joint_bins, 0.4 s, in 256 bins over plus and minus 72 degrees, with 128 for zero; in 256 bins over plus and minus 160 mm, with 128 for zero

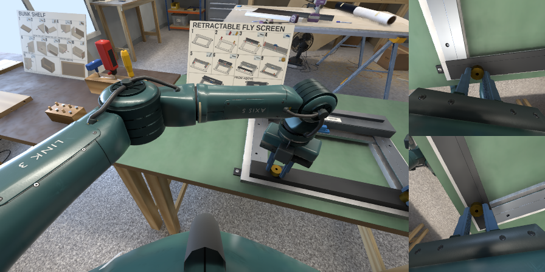R joints 69 102 -76 116 -89 81 -51, 303 -480 54, 1 1 -100, 91 -41 0, 25. L joints 87 -19 -91 67 -92 89 51, 378 -187 55, 0 0 -100, -57 -82 0, 25. Torso joints 368. Base. Head 0 45. Camera 111 1 439, 71 0 -70, 0 -100 0

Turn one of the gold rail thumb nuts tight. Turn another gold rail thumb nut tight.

126 128 130 128 128 128 213 45 129 128 128 128 130 127 42 45 126 128 128 128 128 128
